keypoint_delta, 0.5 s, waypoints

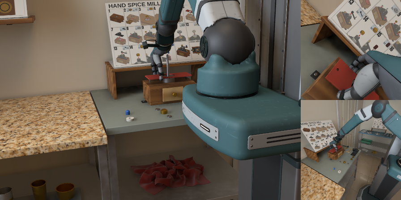R 18 326 1478, 4 100 1, -25 0 97, 61, tips 15 8 124, 21 83 125, 4 84 125. Base. Camera 1273, -1 28 96, 100 5 0

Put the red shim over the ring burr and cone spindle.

R501503498497500514504500485t501521498i500486499m500493499
